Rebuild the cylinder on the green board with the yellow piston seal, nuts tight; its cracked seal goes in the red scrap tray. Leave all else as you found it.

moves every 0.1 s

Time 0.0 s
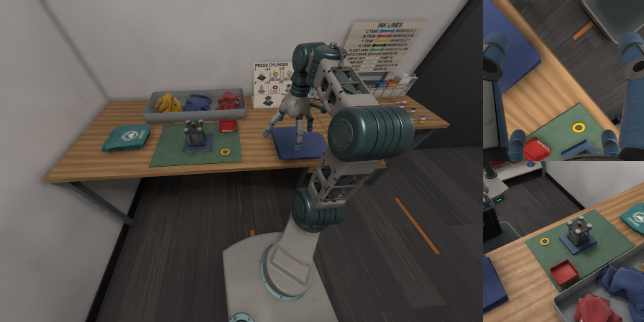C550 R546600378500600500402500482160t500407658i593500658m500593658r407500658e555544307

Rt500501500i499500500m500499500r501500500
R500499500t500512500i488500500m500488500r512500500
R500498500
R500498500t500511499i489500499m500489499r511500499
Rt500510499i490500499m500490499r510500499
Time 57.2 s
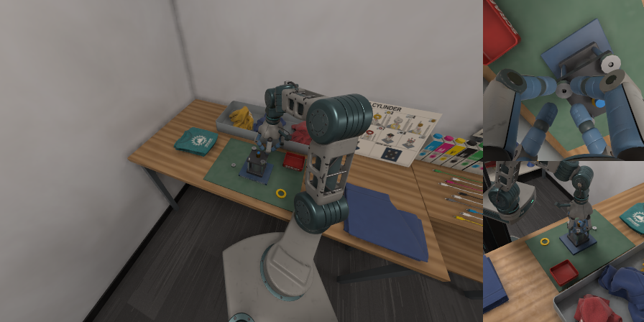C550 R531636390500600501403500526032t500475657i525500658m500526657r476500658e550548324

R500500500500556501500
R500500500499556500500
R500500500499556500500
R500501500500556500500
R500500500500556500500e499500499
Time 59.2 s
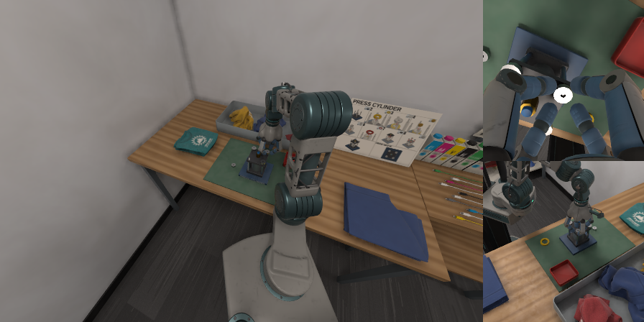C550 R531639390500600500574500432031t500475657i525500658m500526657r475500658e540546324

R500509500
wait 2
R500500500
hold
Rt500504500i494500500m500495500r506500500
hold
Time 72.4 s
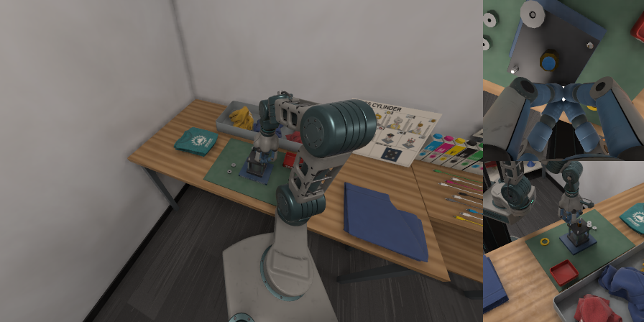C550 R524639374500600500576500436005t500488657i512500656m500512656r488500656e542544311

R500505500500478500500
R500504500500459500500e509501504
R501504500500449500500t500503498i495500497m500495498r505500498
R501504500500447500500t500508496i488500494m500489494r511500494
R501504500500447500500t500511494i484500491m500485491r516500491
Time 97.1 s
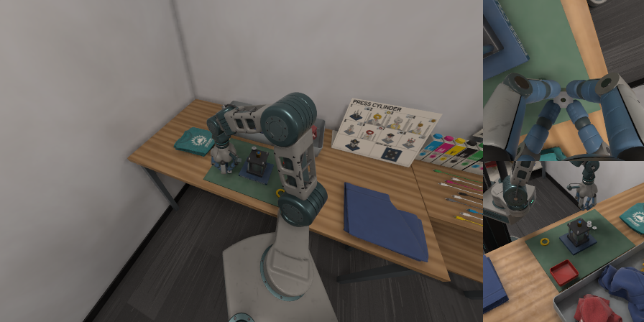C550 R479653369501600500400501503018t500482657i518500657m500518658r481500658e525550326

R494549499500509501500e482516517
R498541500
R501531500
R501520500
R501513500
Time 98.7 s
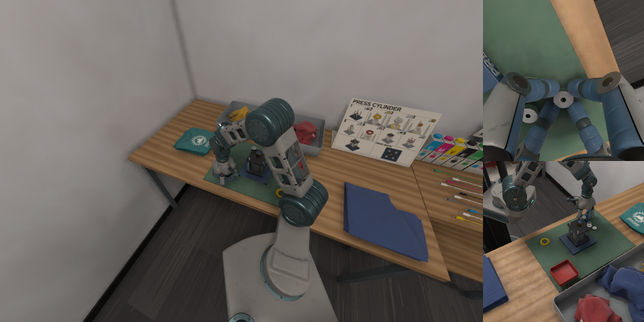C550 R477672369500600500400500509023t500479658i521500657m500521658r479500658e516557334

Rt500493499i507500500m500507499r493500499
Rt500495500i505500500m500507499r495500500
Rt500498500m500504499r497500500
R500499500m500501500
R500491500m500499500
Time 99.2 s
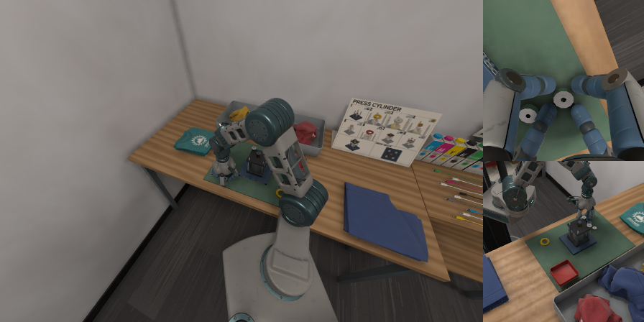C550 R477672369500600500400500509034t500474657i526500657m500527657r474500658e516557334

R500483500
R500481500
R500484500
R500491500
hold
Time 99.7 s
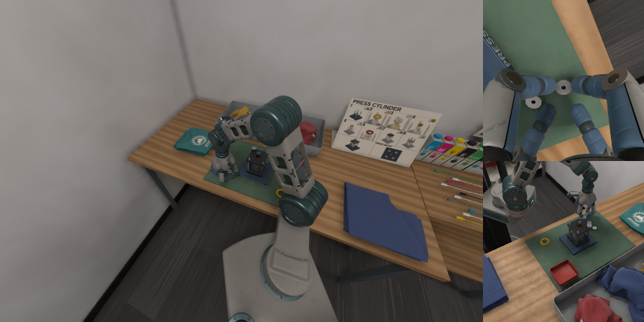C550 R477664369500600500400500509033t500474657i526500657m500526657r474500658e519554331

hold
R500496500t500506500i495500500m500495500r506500500
R500490500t500512500i489500500m500489500r512500500
R501482500t500512500i489500500m500489500r512500500
R501476501500503500500t500506500i490500500m500490500r506500500
R504473503500518500500t500503500i495500500m500495500r505500500
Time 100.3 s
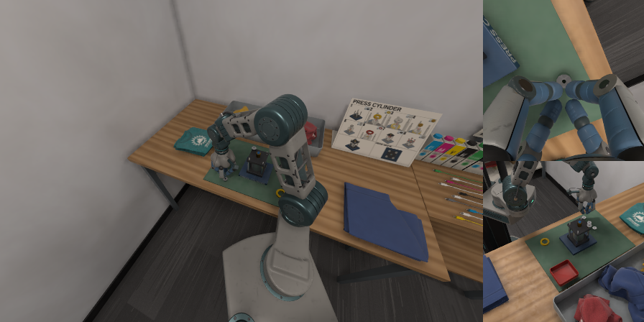C550 R478657369500600500401500511011t500486658i516500657m500516657r485500658e522552329

R506472505500535499500t500503499i498500499m500498499r504500498
R509472506500546499500t500507497i493500496m500493496r510500495
R510473507500550500500t500501500i499500500m500499500r501500500
R510473507500551500500m500500501
R510473508500551500500
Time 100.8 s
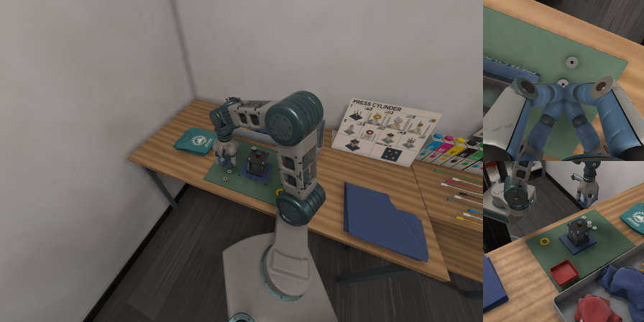C550 R482642373500600500439500579006t500488657i513500657m500513657r487500657e528548325

R511473508500551500500
R512474509500551500500e510498497
R515478511499552500500
R519483513499552500500
R521487516500551500500
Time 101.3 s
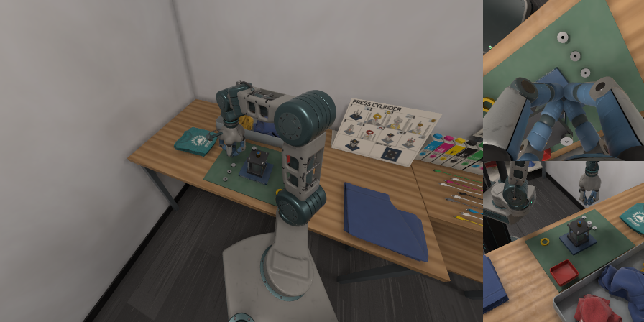C550 R490630378500600500529500596006t500488658i513500657m500513657r487500658e532546323

R523491517500551500500
R524493518500551500500
R524494517500551499500
R524495517500551499500
R524495517500551500500
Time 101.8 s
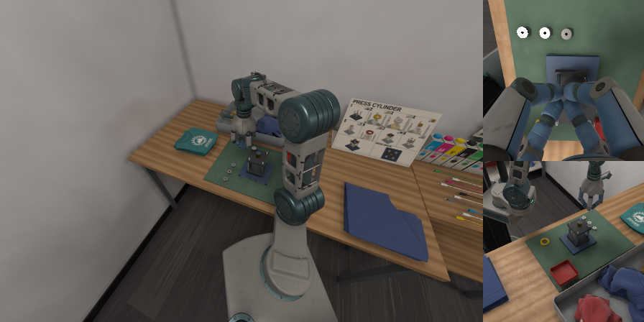C550 R502626387500600500595500532006t500488658i513500657m500513657r487500658e534546324

R524494518500551500500
R523494517501551500500
R521495516501551499500e503502506
R519495513500548499500
R512497508500530500500
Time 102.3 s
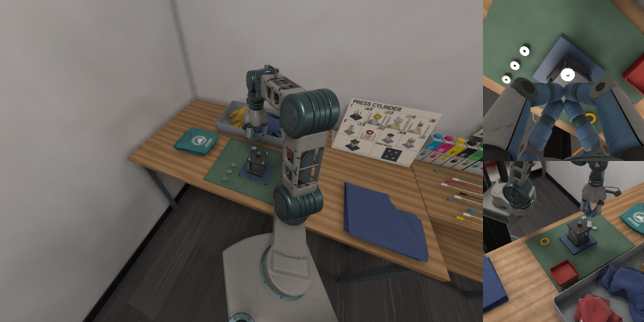C550 R514623396500600500582500443006t500488658i513500657m500513657r487500658e535547328

R504499503
hold
R500500500500500500500
hold
hold
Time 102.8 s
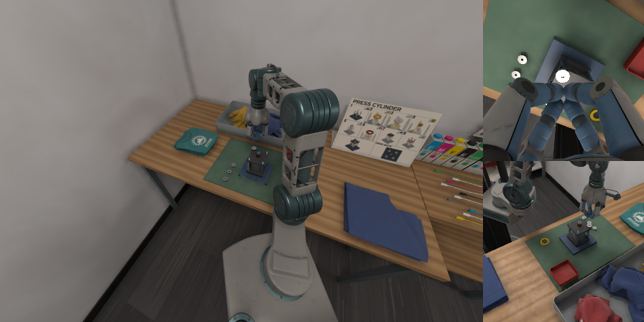C550 R515623397500600500576500435006t500488658i513500657m500513657r487500658e535547328

R499513499
R499525499
R499530500
R500528500
R500521499
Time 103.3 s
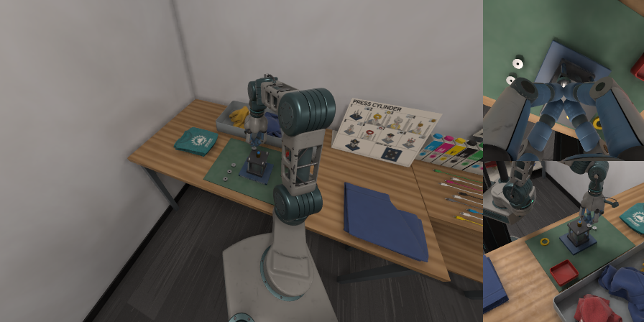C550 R515634397500600500576500436006t500488658i513500657m500513657r487500658e535548331

R500514500
R500510500
R500509500500496500500
R500505500500478500500
R500503500500459500500
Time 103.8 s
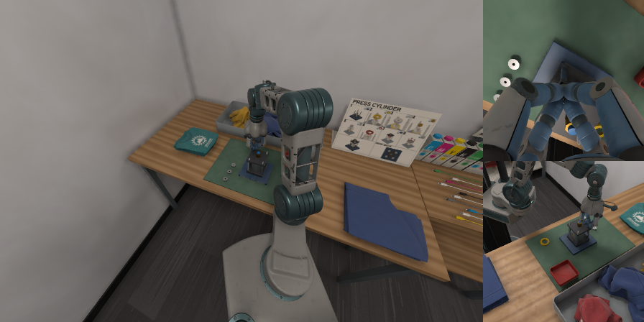C550 R515639397500600500584500446006t500488658i513500657m500513657r487500658e534549332

R501503500500449500500
R501504500500446500500m500499500
R501504500500446500500
R501504500500447500500i499500500
R501504501500447500500
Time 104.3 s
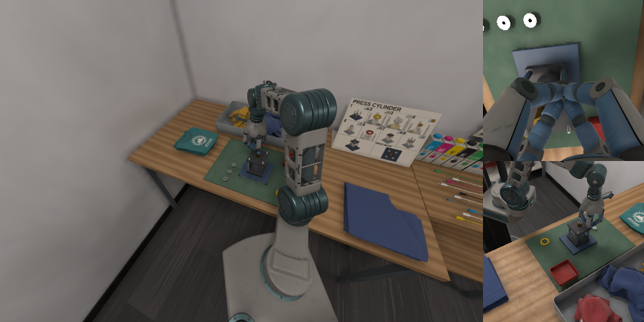C550 R515639397500600500593500538006t500488658i513500657m500513657r487500657e537549332

R501504501500447499500e507504503
R501504501500447499500t500500499i499500500
R501504501499446500500
R501504501499446500500
R501504501500446500500
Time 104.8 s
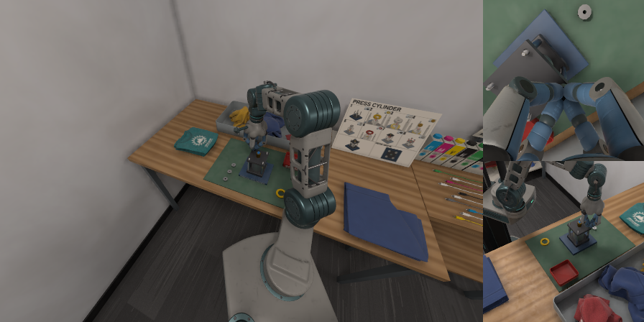C550 R515639397500600500521500598006t500487657i513500658m500512657r488500657e539550333

R501504501500447500500
R501504501499447500500t500500501
R501504501499447500500
R500504501500446499500
R500504500500446499500i498500499
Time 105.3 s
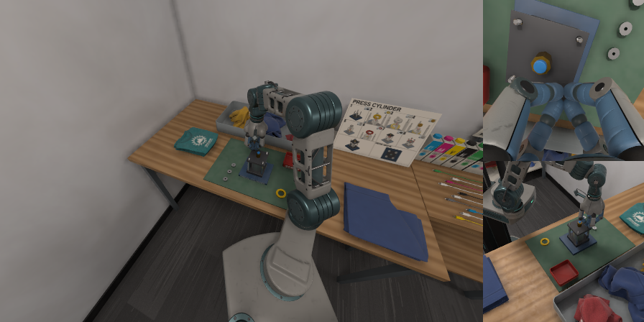C550 R515639397500600500430500572006t500487658i513500658m500512657r488500657e541551333

R500504501500447500500
R500504501500447500500
R500504501500446500500
R500504501500446500500
R500504501500446500500e504505501
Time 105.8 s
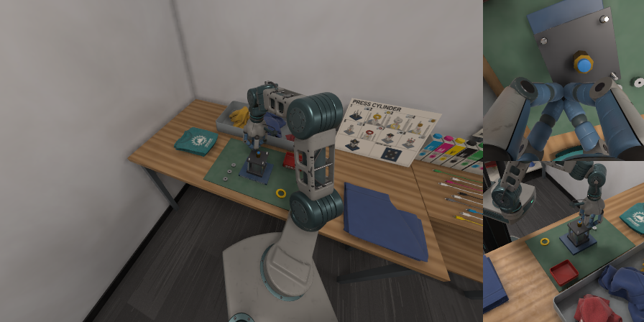C550 R515639397500600500400500492006t500487658i513500657m500512657r488500657e542552334

R500504501500447500500e504505501
R500504501500447500500e502503501
R500504501500446500500e502503501
R500504501500450500500
R500504501500468500500m500500501
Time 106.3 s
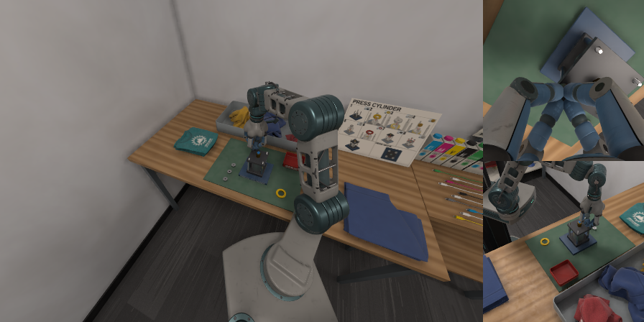C550 R515639397500600500457500410006t500488658i513500657m500512657r488500657e543554334

hold
hold
hold
R500499500i499500500
R500494500500503500500t500500499i499500500
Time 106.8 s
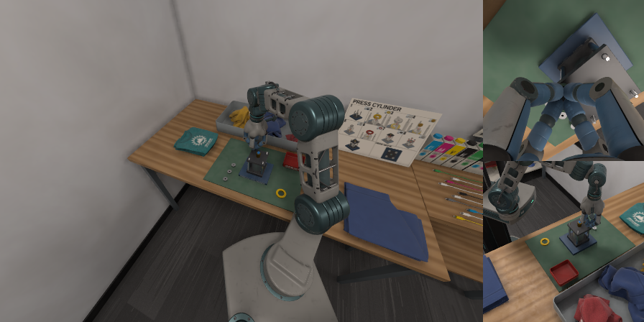C550 R515638396500600500467500406007t500487658i513500658m500513658r487500658e543554333

R500494500500521500500i499500500
R500496500500541500500t500501500i500500499m500500499
R500499500500551500500
R500500501500553500500
R500500500500553500500
